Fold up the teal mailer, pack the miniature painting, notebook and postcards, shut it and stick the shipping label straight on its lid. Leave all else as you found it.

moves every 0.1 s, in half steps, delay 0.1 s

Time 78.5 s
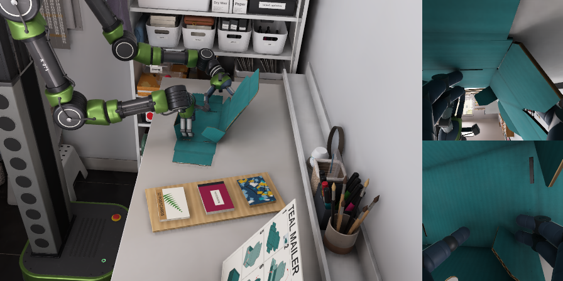C537 R493724573519595526482529406059t500461637i512538638m488536638e397682531 L522724612500557418599488492082t500550646i512451646m488451646e422675645

R477430451525530486500
R470414471515522493500
R469412479512518495500m500501501 L493516495500500494500i500495501
R478438487507512496500
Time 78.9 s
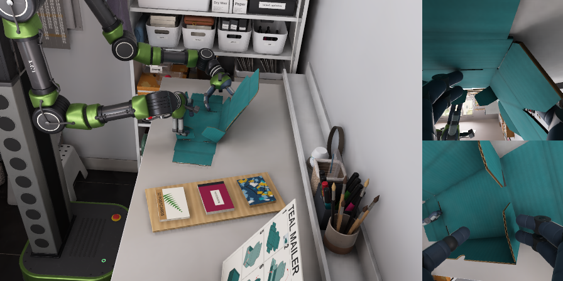C537 R490712564531588536470545416059t500461637i512538638m488537638e383684528 L522724612500557418599488492082t500550646i512451646m488451646e422675645

R489468493 L493516495
R496490498500502500500
hold
hold
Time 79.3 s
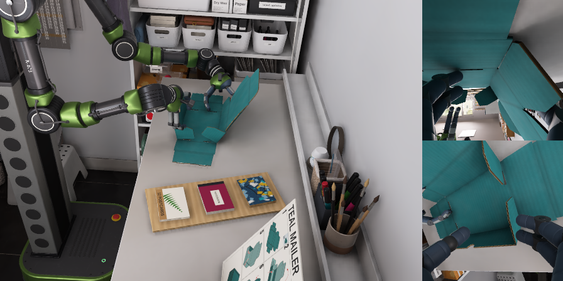C537 R488706563534587536467547418060t500461637i512538638m488538639e379684528 L522724612500557418599488491082t500550646i512451646m488451646e422675645

R492502457494512502500
R486504412490524503500
R485508381487534506500
R494514379485536507500 Li500495502
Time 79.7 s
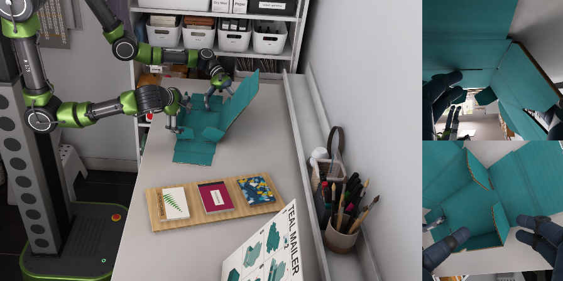C537 R487706554535589530459544420060t500461637i512538638m488538639e377684528 L522724612500557418599488491082t500550646i512451646m488451646e422675645

R516530389486532512500
R542544404489526515500
R565560416491520518500 Li500494501
R575564428491516518500
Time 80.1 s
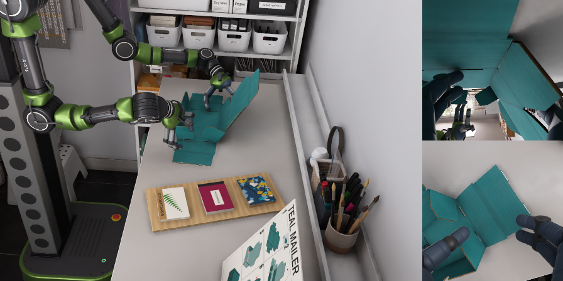C537 R490712536533593518443535426060t500461637i512538638m488538639e377684528 L522723612500557418599488491082t500550646i512452647m488451646e422675645

R556548452495510512500 Li500494500
R529524475 Li500494500
hold
hold
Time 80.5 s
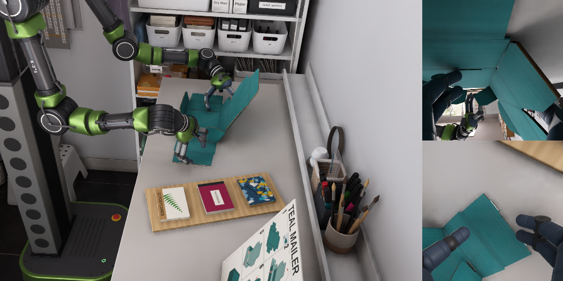C537 R499720528527595514436529429060t500461637i512538638m488538639e388683525 L522724612500557418599488491083t500550646i512450647m488451646e422675645

hold
Li500495501
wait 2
R500500500
hold
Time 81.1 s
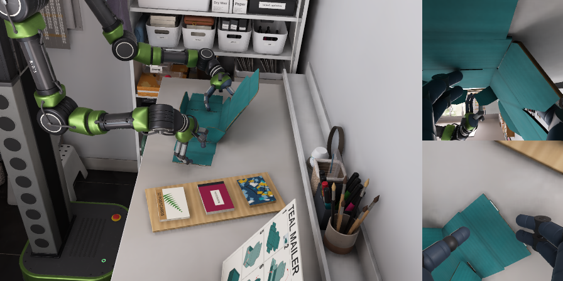C537 R499720528528595513436529428060t500461637i512538638m488538639e388683525 L522724612500557418599488491082t500550646i512451647m488451646e422675645

hold
R510518497500498500500
R520536493500494500500
R520544493
R513540497500496500500
R507526505 Li500494501
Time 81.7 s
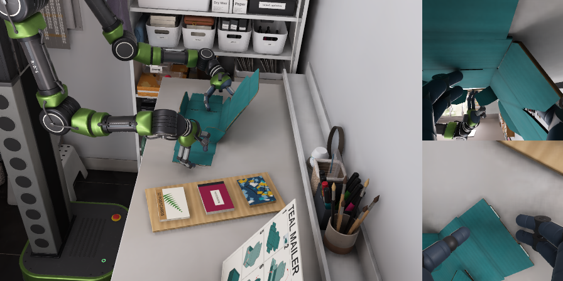C537 R501724527527595514438529427060t500461637i512538638m488538639e391683525 L522724612500557418599488491082t500550646i512451647m488451646e422675645

R502512512
R500508516
R500508518m500502501
R501508520 Li500493500
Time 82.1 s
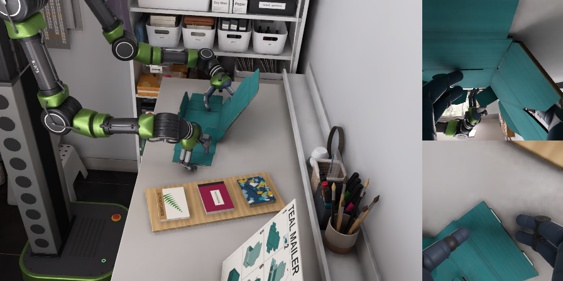C537 R502727528527595514438528426059t500461637i512538638m488537637e392683525 L522723612500557418599488491082t500550646i512451647m488451646e422675645

R501506520m500503502
R500506518
R500506518m500503503
R497506515
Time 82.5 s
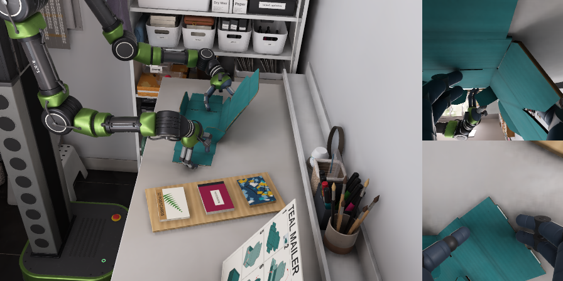C537 R503727531527595513438528426060t500461637i512538638m488539637e392683525 L522724612500557418599488491083t500550646i512451646m488451646e422675645

R496504514 Li500494501
R495500512m500498502
R495492510m500497502
R495486510m500495501
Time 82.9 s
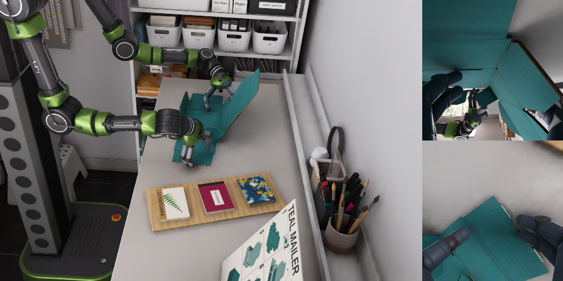C537 R503726532527595513439527426062t500461637i512538638m488543639e392683525 L522724612500557418599488491083t500550646i512450646m488451646e422675645

R497478508m500493500
R496472511505498496500m500491499
R497470515506492495500m500489499
R496472520510488494500m500487498
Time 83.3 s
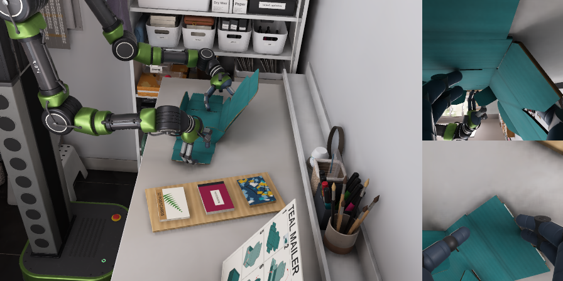C537 R503723533527595514439528426063t500461637i512538638m488546640e392683525 L522724612500557418599488491083t500550646i512450646m488451646e422675645

R497472524512484492500m500485498 Li500495502
R496474527513482491500m500483497
R496476529516480491500m500480497
R499482535523476499500m500478496
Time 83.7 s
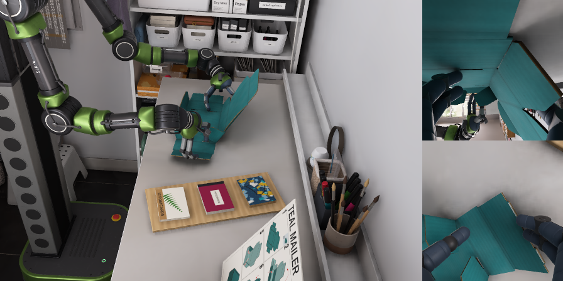C537 R502718535530593521448534422065t500461637i512538638m488548640e392683525 L522723612500557418599488491083t500550646i512451647m488451646e422675645

R499486543529472507500m500475496
R501484554528472508500m500473496 Li500494501
R501480560522474505500m500476497
R500478568517476499500m500480499
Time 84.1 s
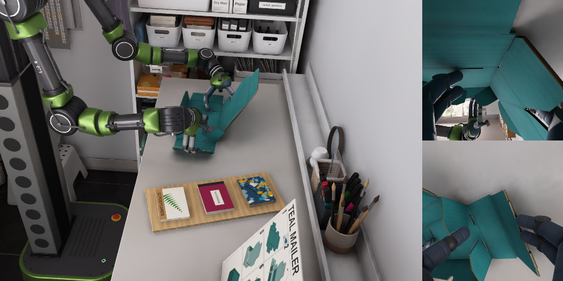C537 R502713540524590536460543419060t500461637i512538638m488540636e398682523 L522723612500557418599488491082t500550646i512451647m488451646e422675645

R502474567512480492500m500491501
R499470564509482489500m500498502 Li500495500
R499472564508486491500m500502502
R502478567508488494500m500504502
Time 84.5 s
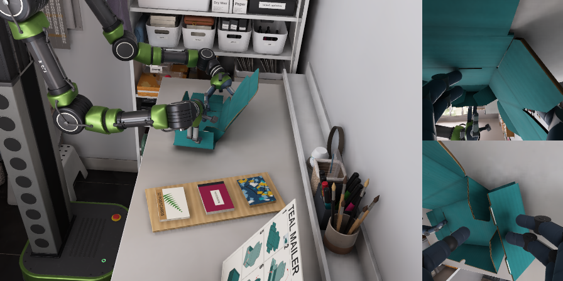C537 R502709552520586546472550418053t500461637i512538638m488524636e401681524 L522723612500557418599488492083t500550646i512450647m488451646e422675645

R505484564508490494500m500506501 Li500496500
R503492547m500509501
R499498517505496496500t500497504i500502505m500512505
R481502469508492494500m500511504
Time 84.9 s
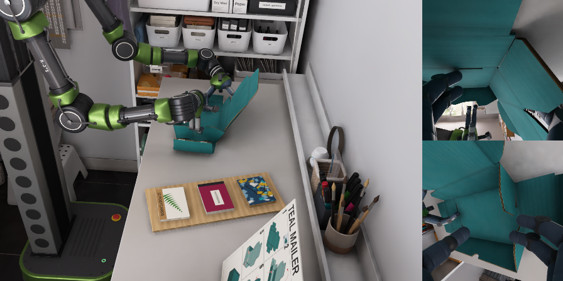C537 R503706562521584550479554419056t500461637i512538638m488530638e402681526 L522724612500557418599488492083t500550646i512450646m488451646e422675645

R465508422513486491500t500496505i500503505m500508505
R462518393519486492500t500496505i500503505m500506505
R471530388523490493500 Li500497501
R484548419523494496500i500501502
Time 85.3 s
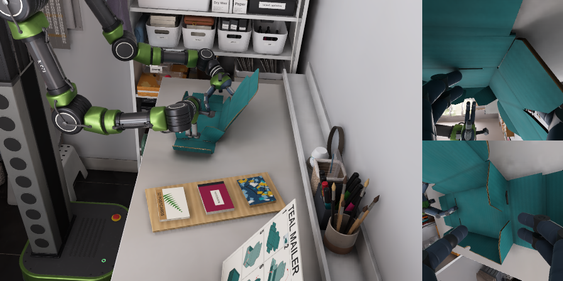C537 R498707553521579557486560421069t500456643i512543645m488543645e400681523 L522724612500557418599488492083t500550646i512450646m488451646e422675645

R493562458519496497500
R500560503
R503546531506498500500t500497500i500503500m500503500
R502520548503500497500m500504500
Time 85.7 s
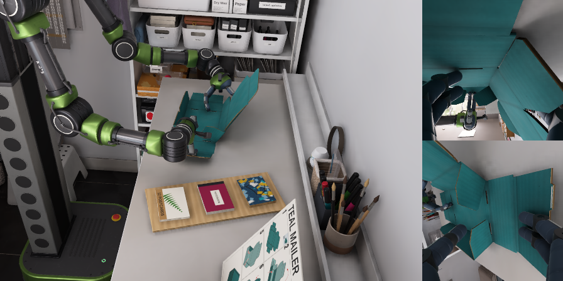C537 R496716544521571567490570429072t500455645i512544647m488544647e401681520 L522724612500557418599488492083t500550646i512450646m488451646e422675645

R503498553500500494500m500504500
R499476548500500487500m500504500
R497460539497500481500m500503500 Li500497502
R493452535502498475500m500501500
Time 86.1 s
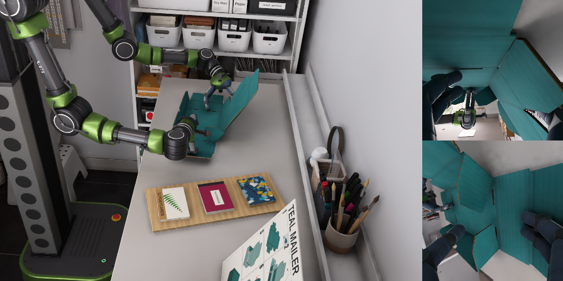C537 R497717552523570567492570429078t500452645i512547647m488547647e400681522 L522724612500557418599488492083t500550646i512450646m488451646e422675645

R493452535509498474500m500499500
R495456528525498476500
R498464520538500480500t500504498i500496498m500496500 L493516495502500493500t500496500i500501500m500505500
R501476504542510488500t500506497i500495497m500495499 L489516493501498486500i500503500
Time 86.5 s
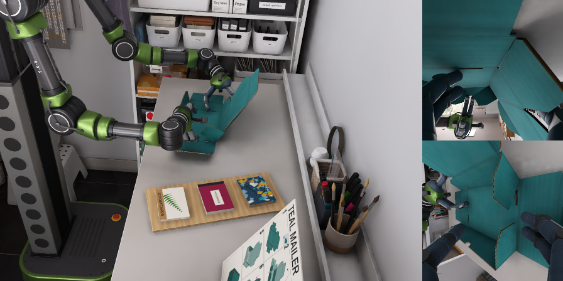C537 R496709558532563571503574433078t500452645i512547647m488548647e395683524 L522723612500557418599488492083t500550646i512451647m488451646e422675645

R505490493539518493500t500507494i500495495m500495497 L485516492503494479500t500496500i500504500m500505499
R505500488529516497500i500496495m500495495 L482516491504492473500t500495497i500506500m500504497
R504506489517508499500t500502500i500498500m500498500 L482516489504492471500t500500499i500507498m500506493
R503508492512502498500t500507499i500495499m500494499 L484518487502492469500t500502500i500509493m500505493
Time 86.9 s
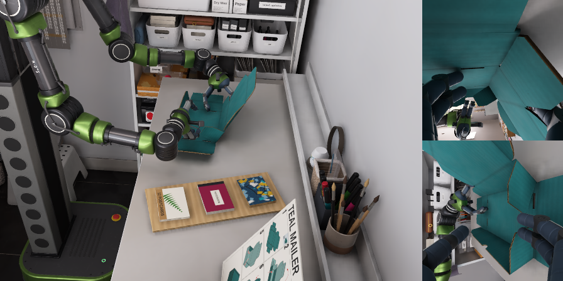C537 R497706558540544580504587451064t500459640i512540642m488541644e392683524 L520723612505557418598481493074t500546645i512453645m488457645e417677644

R505510493509498498500t500502500i500498500m500499500 L487520488502492472500t500498500i500505499m500501500
R503512495t500509497i500493498m500493498 L491520489502494477500t500486499i500509503m500504503
R505512496504498499500t500501493i500498493m500499493 L492518491503496485500t500476496i500512504m500511502
R503510497m500499493 L492520491504498489500t500475494i500514503m500516499
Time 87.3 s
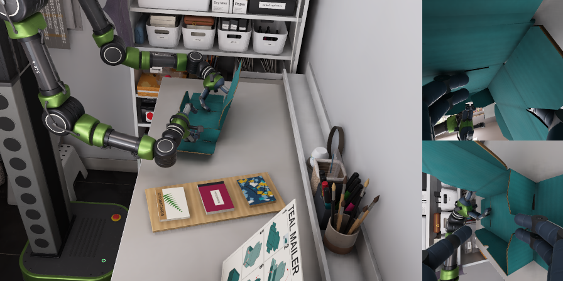C537 R497707557541538583505590456055t500464639i512536641m488537643e394683524 L519723611516557419595469497064t500543644i512462640m488461642e410680643

R503512500t500499493i500500493m500500493 L494522490502498490500t500483495
R503510500t500501495i500498494m500497493 L495522491502498490500t500489495i500506499m500507497
R501510502t500504499i500498499m500497499 L489522493502498493500t500492496i500501499m500502497
R501510502t500511496i500492498m500492498 L488520495503498495500t500494496i500498499m500499498
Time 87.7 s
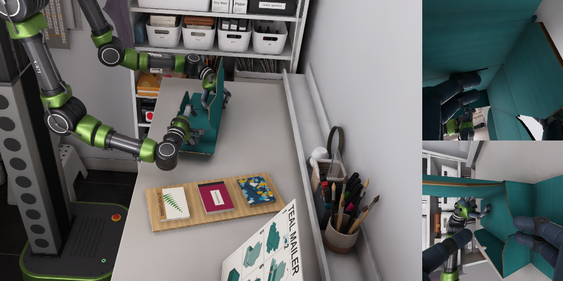C537 R498709557541537583505590457050t500466631i512533632m488534634e395682523 L519724610520557420594465498033t500527641i512477640m488476641e408680642

R501510502t500500499i500500499m500499498 Lt500495496i500496500m500498498
R501506502 Lt500495497i500494501m500497499
Rm500503498 Lt500493487i500496491m500501490
Lt500496488i500494491m500499491
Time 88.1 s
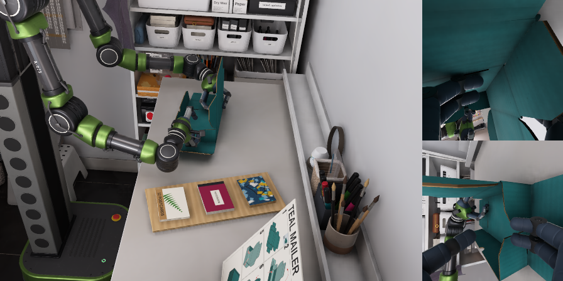C537 R498711557541537583505590457044t500469629i512530631m488530632e396682523 L519725609522558422593464499035t500529638i512480638m488475638e407681641

Lt500498491i500492495m500497494
Lt500500496i500491501m500495499
Lt500501499i500490503m500496500
Lt500501500
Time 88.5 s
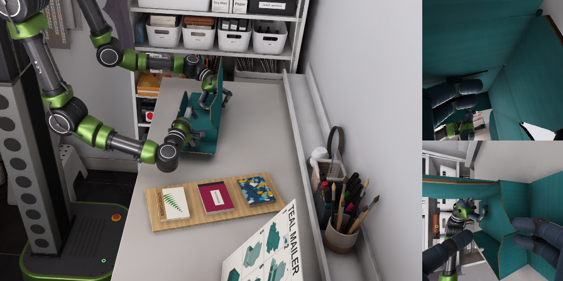C537 R498711557541537583505590457048t500467629i512532631m488532631e396682523 L518725609521559422593464498036t500530629i512480627m488474630e407681641

R497498503 Lt500498500i500493504m500501501
hold
R497498503
Li500492503
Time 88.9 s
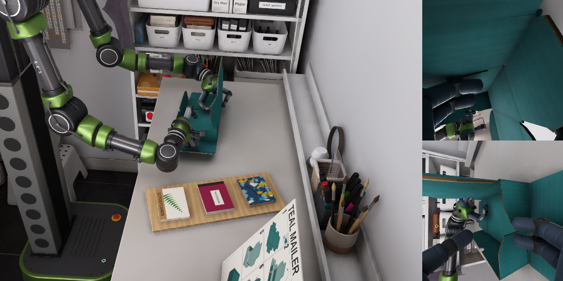C537 R498711557541538583505590457048t500467629i512532631m488532631e395682523 L518725609521558422593464499037t500531629i512480627m488473630e406681641

hold
R498500501
hold
R497488490496500501500t500505500i500495500m500495500 Lt500499500
R494470468490500503500 L493514501
R493464446471498509500t500505500i500495500m500495500 Lm500499500
R491480431449498517500t500502500i500499500m500499500
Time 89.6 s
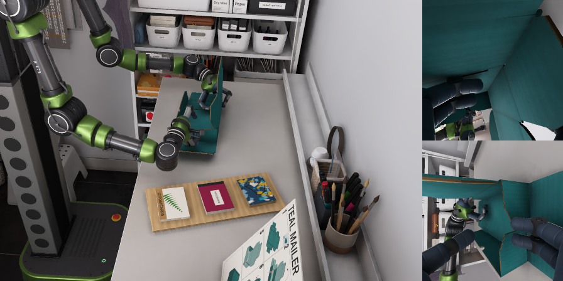C537 R498709555541540582505589455041t500471629i512529631m488529631e395682523 L518725609521558422593464499037t500531630i512480628m488473631e406681641

R492502423429498524500t500506498i500495499m500496499 L493516501
R491516421420498526500t500502499i500498499m500498499
R494530429429500524500t500506498i500495499m500495499
R495546444447500519500t500500501i500499500m500500501
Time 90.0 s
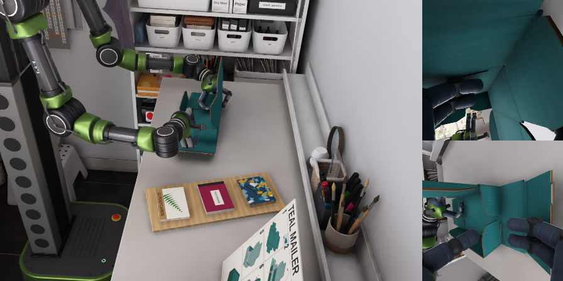C537 R496708542533571563496567426033t500475628i512525630m488525630e395682522 L518725609522558422593464499037t500531630i512481628m488473631e406681641

R497560466468500512500t500504499i500497499m500497499 L493516501
R497570487t500501502i500498501m500498501
R500568506t500503500i500498500m500497500
R500554524t500507497i500494498m500494498
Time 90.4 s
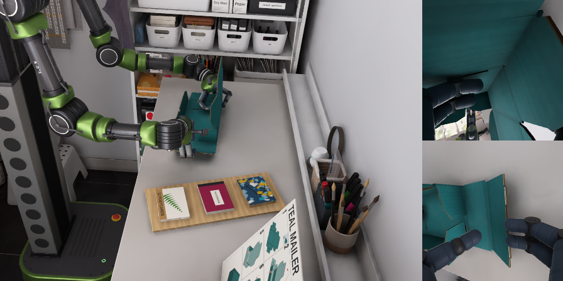C537 R495718534526586544491547412027t500478628i512522630m488523630e397682521 L518725609521558422593464499037t500531630i512481628m488473631e406681641

R502534533499500498500t500500501i500499500m500499500
R503512534496500495500t500503499i500497499m500497499
R503498534490504488500t500500502i500499501m500498501
R503486531478508477500t500502499m500499500
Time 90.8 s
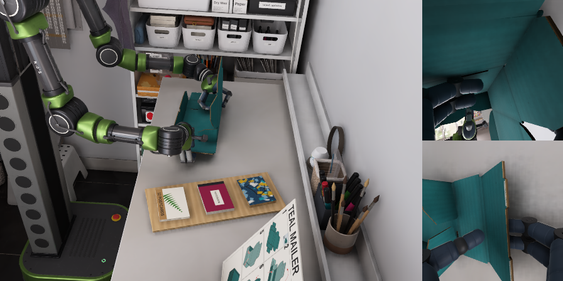C537 R496726539526586543492546412021t500481628i512519629m488520629e396682522 L518725609521559422593464499037t500531630i512481628m488473631e406681641

R500484531467510470500t500506497i500495499m500496499
R502484533463512471500t500511493i500491496m500492496
R503488534463514479500t500511494i500491496m500491496
R504492536470514489500t500507497i500492497m500493498
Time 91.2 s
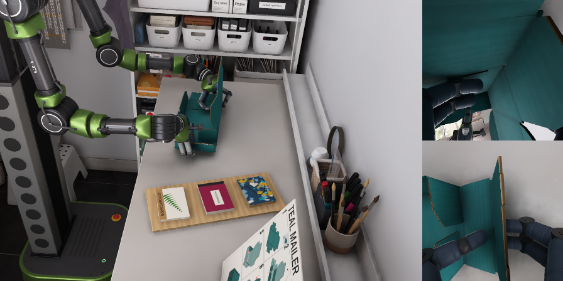C537 R496724543541587526493532406010t500488625i512516629m488515628e387684526 L518725609521559422593464499037t500531630i512481628m488473631e406681641

R503496531478512495500t500504500i500495499m500494499
Rt500506497i500494498m500490497
Rm500488496
Rt500507494m500487495
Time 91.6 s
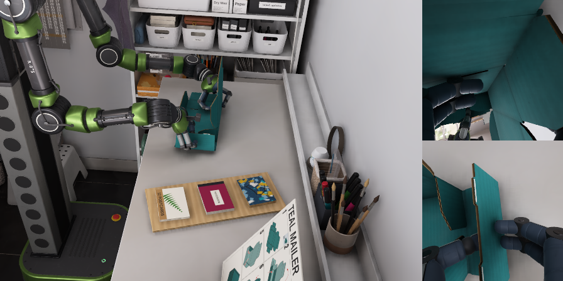C537 R497722547546588509487517402004t500492625i512511628m488516628e383684527 L518725609521559422593464498037t500531630i512481627m488473631e407681641

R501502507500500500500t500507495
R500504503498502501500
R500506497496502501500
R499506496494502502500
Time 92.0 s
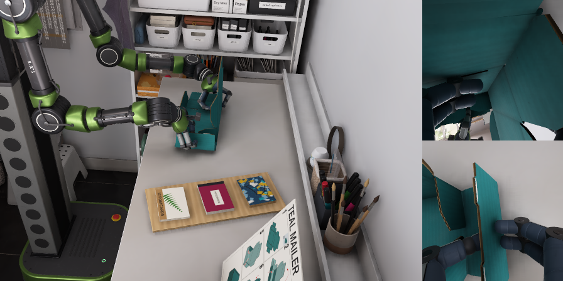C537 R497722547546588508487516402003t500493624i512511628m488516628e383684527 L518725610521559422593464498037t500531630i512480627m488473631e407681642

R499506493493502501500t500508495i500492497m500486495
R498506491493502501500i500491497
R499494498493504501500
R501474510493504501500t500507496i500490496m500488494
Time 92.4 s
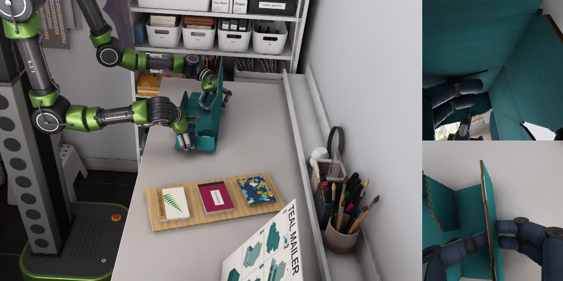C537 R497723545546589503486511402000t500495623i512511628m488512629e383684527 L518725610521559422593464498037t500531630i512480627m488473631e407681642

R501456523491506502500t500508496
R503448534488506502500m500488494
R505450543488506502500
R506456550488506502500m500487493
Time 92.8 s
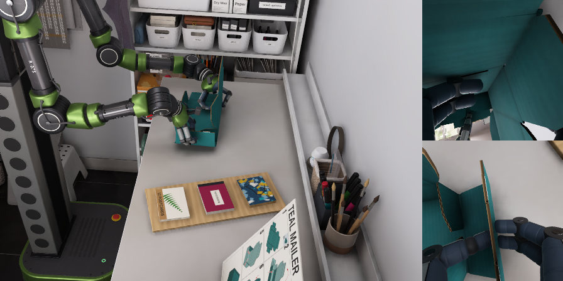C537 R497718547545589497483505402000t500495624i512510628m488512630e384684528 L518725610521559422593464498037t500531630i512480627m488473631e407681642

R505464556488508502500
R507468560488508502500
R504478551491506502500
R504488536i500490495
